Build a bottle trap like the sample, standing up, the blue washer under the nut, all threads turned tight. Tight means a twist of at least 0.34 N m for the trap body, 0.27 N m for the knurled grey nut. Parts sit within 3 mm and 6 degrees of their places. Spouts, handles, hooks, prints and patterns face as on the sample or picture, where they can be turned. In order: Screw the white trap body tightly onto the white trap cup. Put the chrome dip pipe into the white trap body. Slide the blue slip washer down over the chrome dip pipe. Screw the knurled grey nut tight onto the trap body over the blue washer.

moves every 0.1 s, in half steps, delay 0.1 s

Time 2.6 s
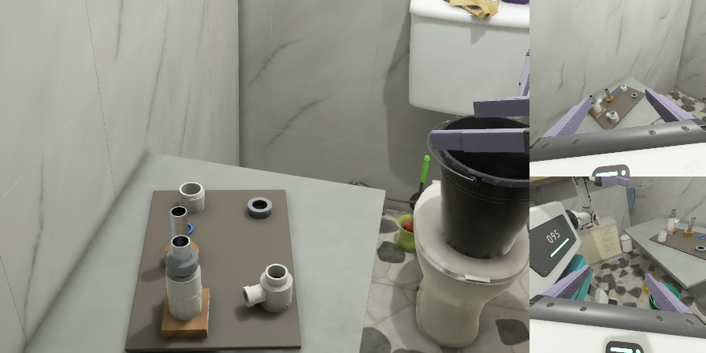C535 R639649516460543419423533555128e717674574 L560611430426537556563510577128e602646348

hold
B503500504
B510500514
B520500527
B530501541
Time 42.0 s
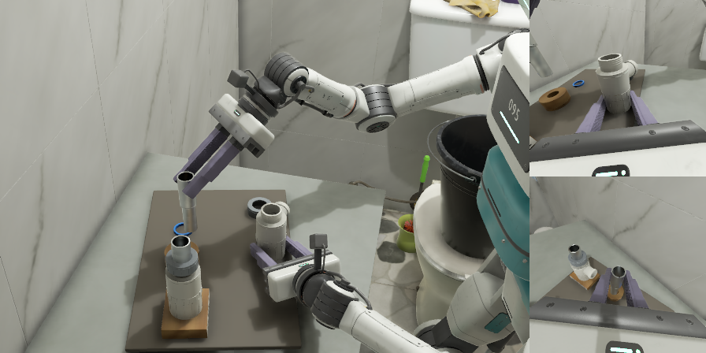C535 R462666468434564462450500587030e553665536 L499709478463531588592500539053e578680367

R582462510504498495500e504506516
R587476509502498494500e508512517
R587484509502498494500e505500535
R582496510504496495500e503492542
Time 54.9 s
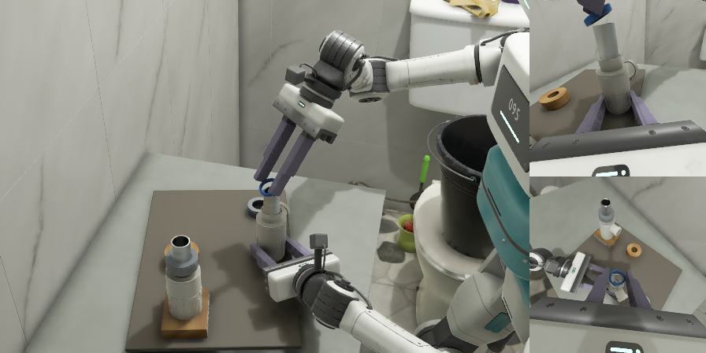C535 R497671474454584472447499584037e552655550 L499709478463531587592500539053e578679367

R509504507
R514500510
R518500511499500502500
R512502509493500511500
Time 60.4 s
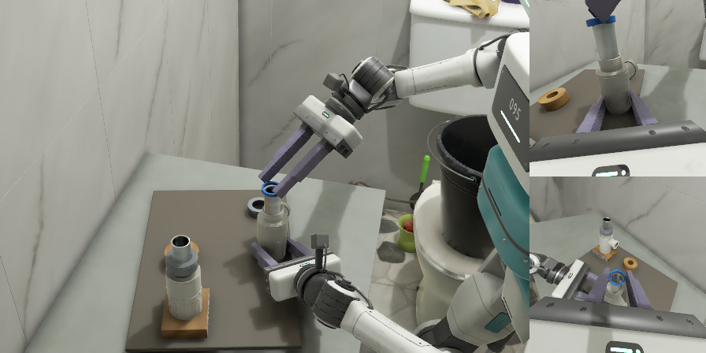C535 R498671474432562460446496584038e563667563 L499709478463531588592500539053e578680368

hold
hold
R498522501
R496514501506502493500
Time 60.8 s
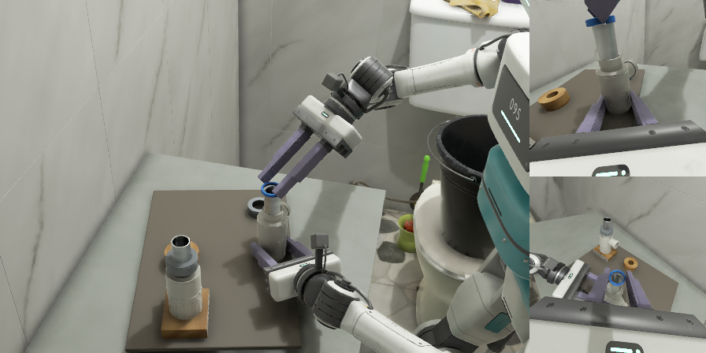C535 R498671474433562460446496584038e563667563 L499709478463531588592500539053e578680368

R494506498507502489500
R494498498510500486500
R494492498514500481500
R496488499515500475500
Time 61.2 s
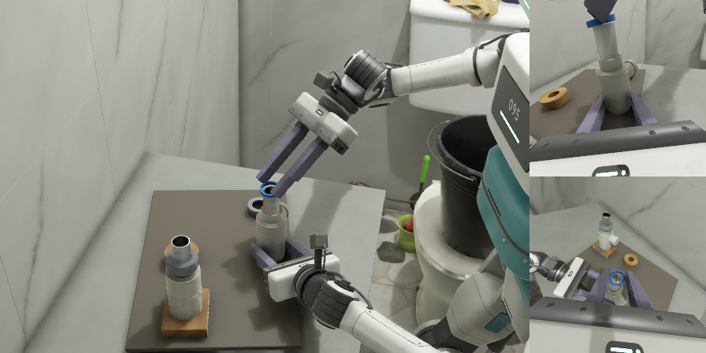C535 R497671474440572465446496584037e557662558 L498709478462531587592500540053e578679367

R499490498518500472500
R499496498518500474500
R501500498511500484500
hold
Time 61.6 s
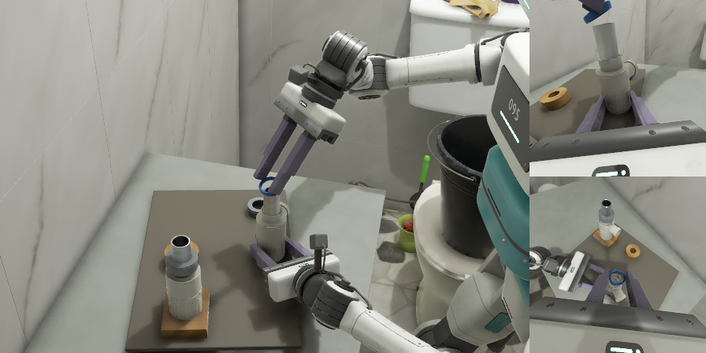C535 R497670473454585474446496584037e551653550 L499709478463531587592500539053e578679367

hold
hold
R498508499
R498514499
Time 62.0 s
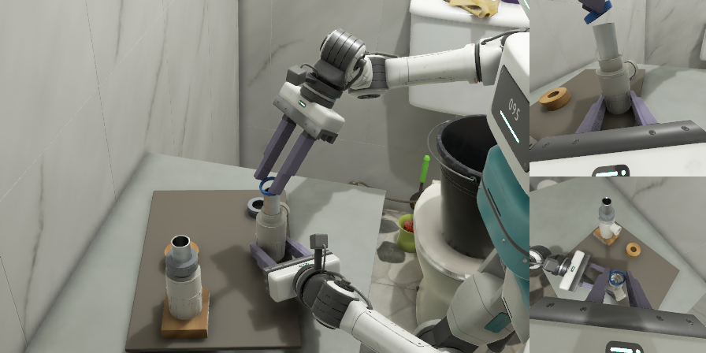C535 R497670474454585474446496584038e552653550 L499709478463531587592500539053e578679367

R504512501
R509504505
R514500508
R516498511498500501500
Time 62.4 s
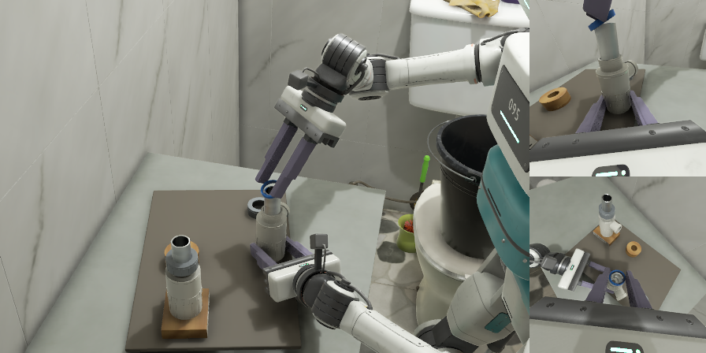C535 R499672474453585474446496584038e552655551 L499709478462531587592500539053e578679367

R510500509493500511500e516528523
R507502506485500523500
R505502504482500528500
R505502504482500528500
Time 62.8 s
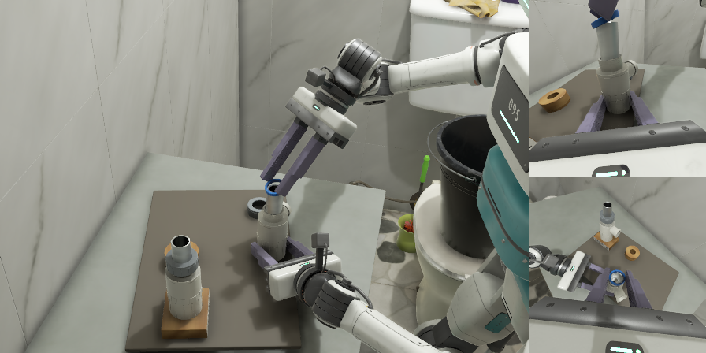C535 R500672475443575467446496584038e556660556 L499708478463531587592502539053e578679367

R503504503485500525500
R501508502488500520500
R494514498496500507500
R488520492504500495500
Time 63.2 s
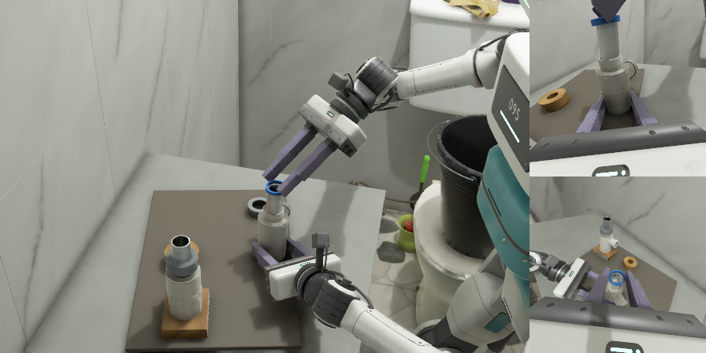C535 R500671475431560459447496585038e565669565 L499709478463531587592501539053e578679367

R487520494507500491500
R494520498
R498520501
hold
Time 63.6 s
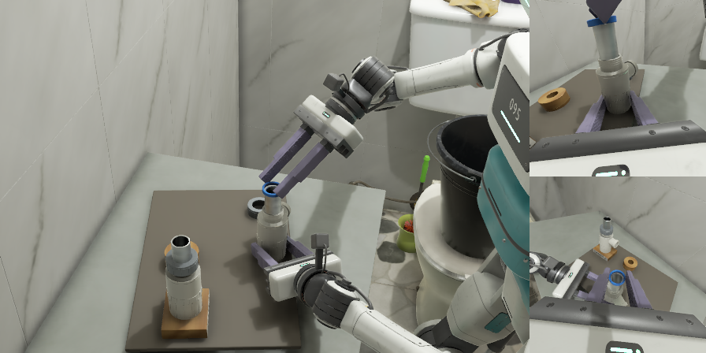C535 R499672474432562460446496584038e563668563 L499709478463531587592500539053e578680367

hold
R496524499504502495500
R494528498
R494528498504500495500
R496530499504500495500
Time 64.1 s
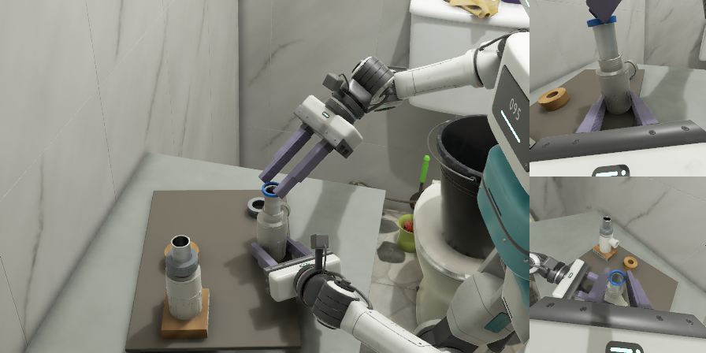C535 R499671474433562460447496585038e563668563 L499709478463531588592500539053e578680368

hold
hold
R496522499
R494514498
R492504498507500491500
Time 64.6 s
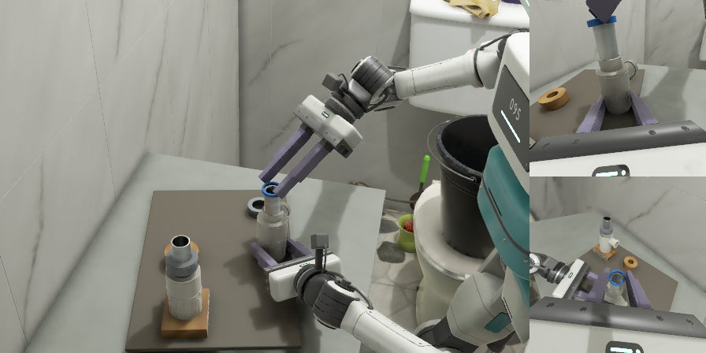C535 R498672474433563461447496585038e562667562 L499709478463531588592500539053e578680368

R494496498510500486500
R494492498512500480500
R495488496515500475500
R497490497518500472500
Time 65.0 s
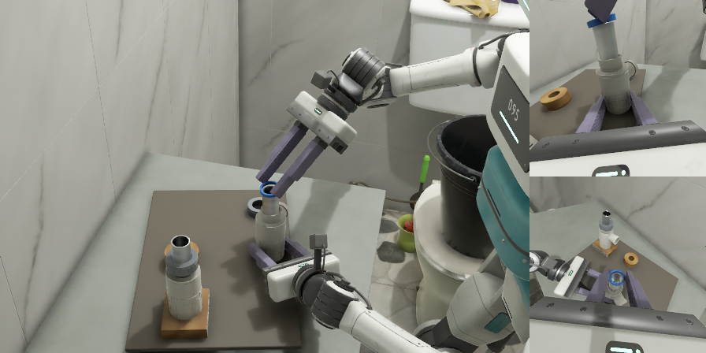C535 R497671474442574466446496584037e556660555 L498708478462531587592500539053e578679367

R499496498518500474500
R500498500511500484500
R502498501
hold
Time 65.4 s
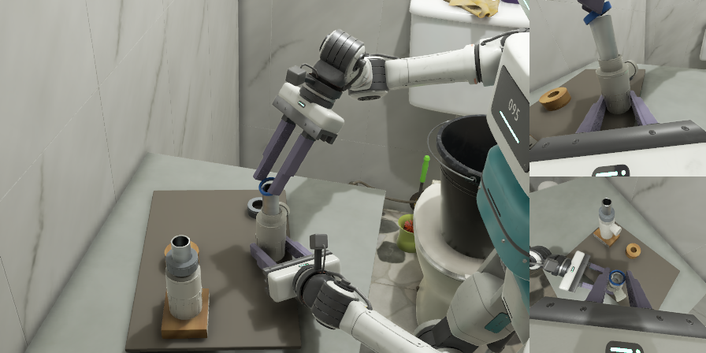C535 R497670474455585474445496584038e551653549 L499709478463531587592500539053e578679367

hold
R494504500496502499500
R492508500492504500500
R494508500492502500500
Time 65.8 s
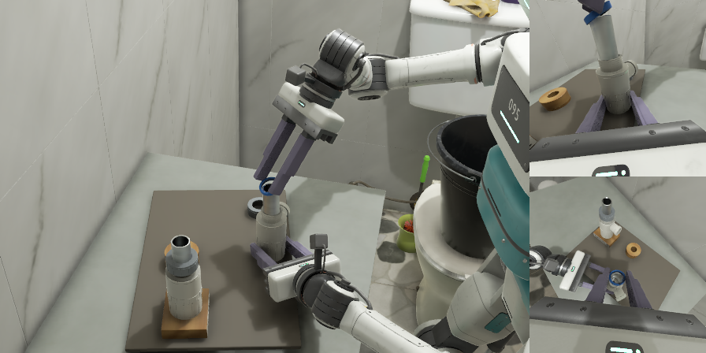C535 R496671474455585473446498584038e552655550 L499709478463531587592499539053e578679367

R498508499
R504506501
R510506503
R513502506498500506500
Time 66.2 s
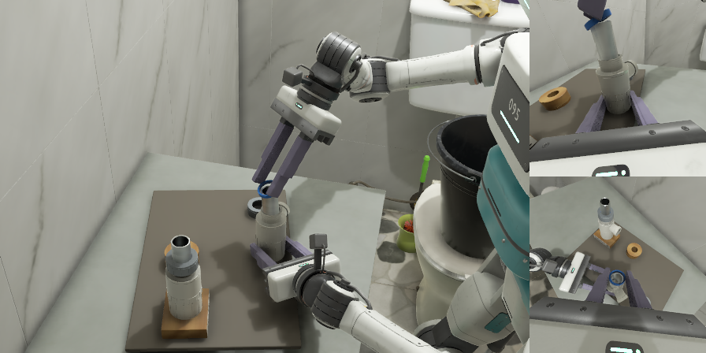C535 R497672474454584471447500585038e553656551 L499709478463531587592500539053e578679367

R512502508495500509500
R509500505
hold
hold
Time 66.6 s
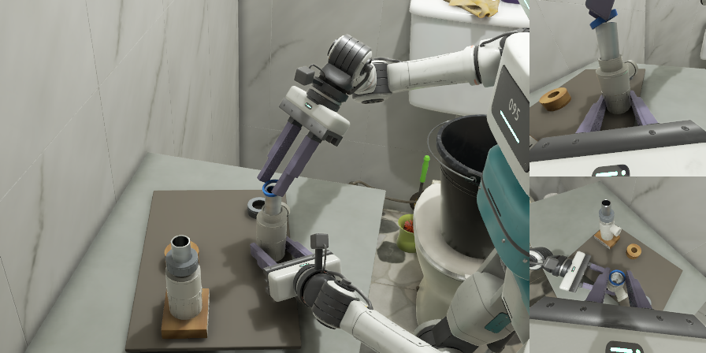C535 R499671475450581469447500585038e555658554 L499709478462531587592501539053e578679367

R502502501496500507500
R503502503489500516500
R501502504487500517500
R501504504489500516500
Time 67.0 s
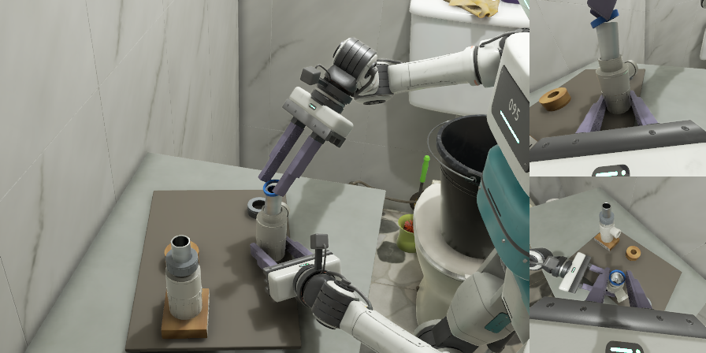C535 R499671475444575465447500585038e558663559 L499709478463531587592501539053e578679367

R501504502495500511500
hold
R499504502
hold
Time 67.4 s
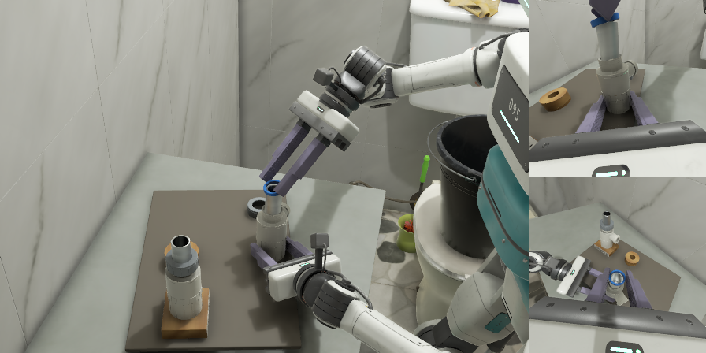C535 R499671475439569462446500584038e560665561 L499709478463531587592501539053e578679367

hold
R501504502499502502500
R501506502497502503500
R502508501496500505500
R502508501496500505500
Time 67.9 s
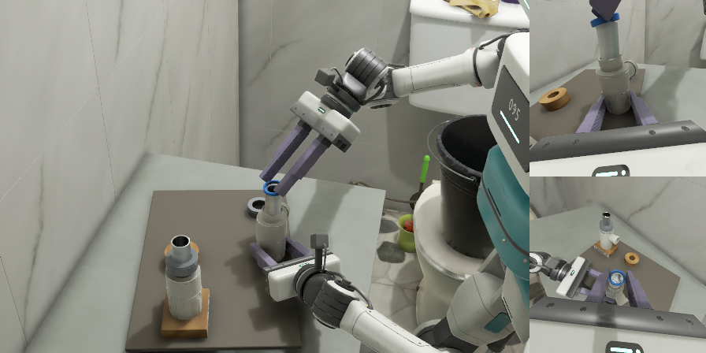C535 R499671475437567460447500585038e562667563 L499709478463531587592501539053e578679367

hold
R501508502
hold
hold
R503506503504490493500
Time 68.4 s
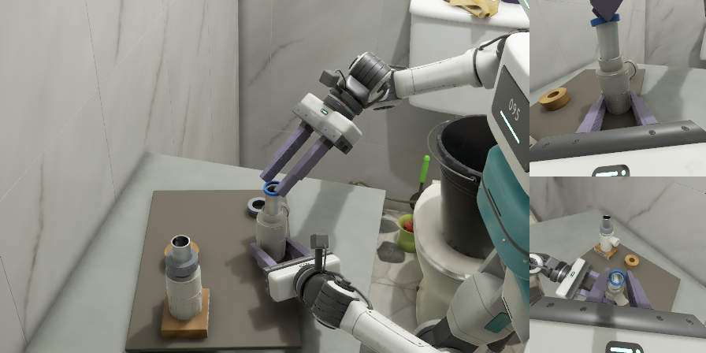C535 R499671475435564459447500585038e563667563 L499709478463531587592500539053e578679367

R503504503505480489500
R503504503505478491500
R504504501501478496500
R504504501501476498500
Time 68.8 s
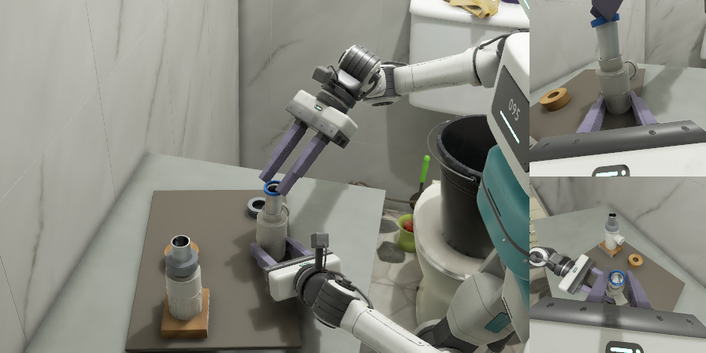C535 R499672475444568453436501577038e563665566 L499709478462531587592501539053e578679367

R504504501500476500500
R504504501498476499500
R504504501498476499500
R504504501498476499500
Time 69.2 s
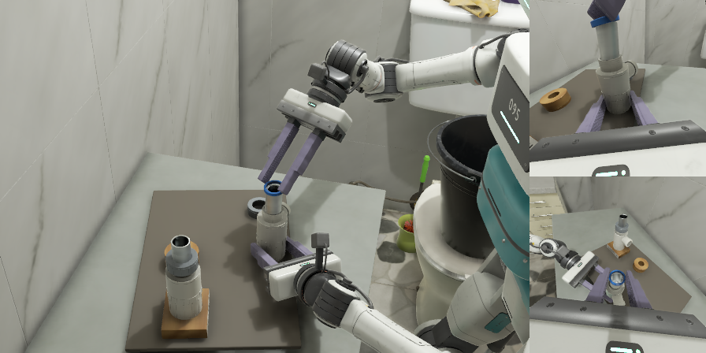C535 R500672475453567442424502565038e565665569 L499709478462532587592501540053e577679367

R504504501498478499500
R504504501501486498500
R504504501501494498500
hold
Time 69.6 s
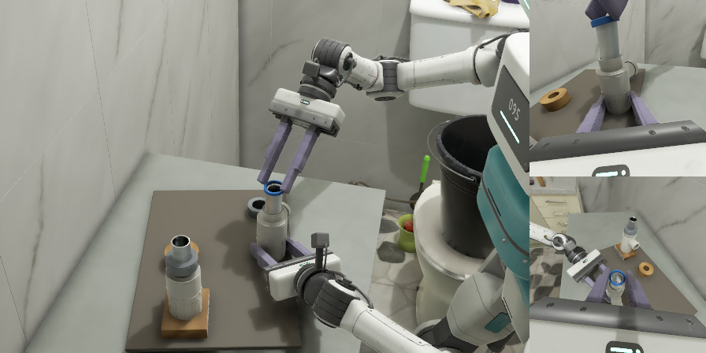C535 R500672475460566436416502555038e565665570 L499709478462531587592501539053e578679367

hold
R501506502499510502500
R501506502499518504500
R501506502496522505500
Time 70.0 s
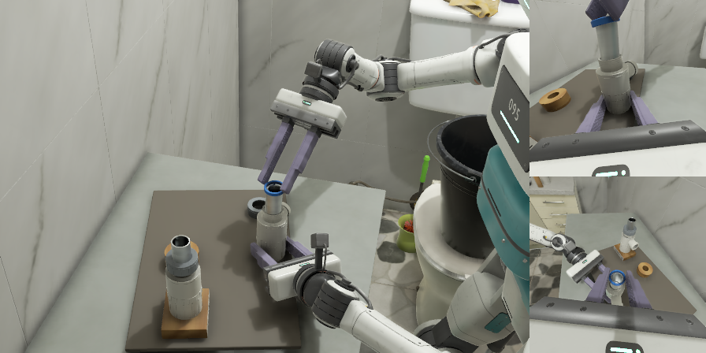C535 R500672475454564438420500560038e567666571 L499708478463531587592502539053e578679367

R501506504496524505500
R501506504497524503500
R501506502498524501500
R499506502498524501500
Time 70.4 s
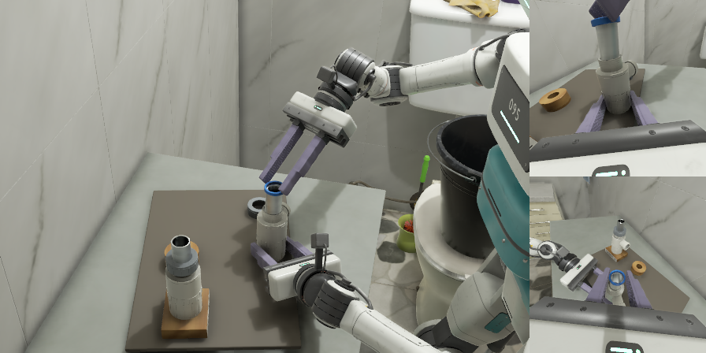C535 R500672475441560445432499573038e568670570 L499709478463531587592501539053e578679367

R499508504498524501500
R499508504498524501500
R499510502498522499500
R499510502501514498500
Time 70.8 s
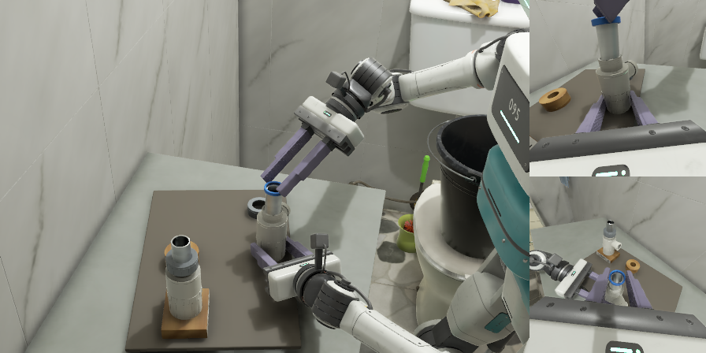C535 R500672475431557455445500584038e568673566 L499709478463531587592500539053e578680367

hold
hold
R501514502502488499500
R502516501502478499500
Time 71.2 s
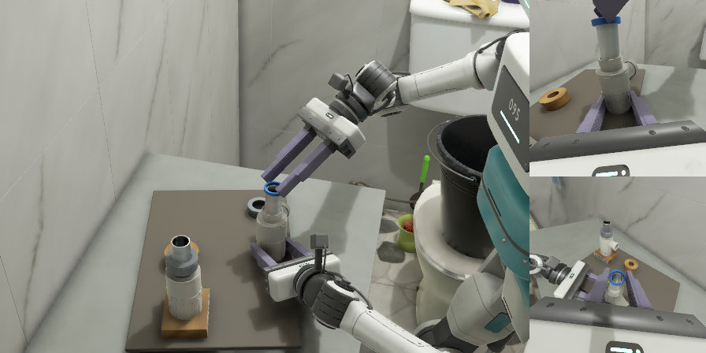C535 R500672475432556454444499583038e568673567 L499709478463531587592500539053e578679367

R502520501505474497500
R500524500505472497500
R501526502505472495500
R501530502505474495500
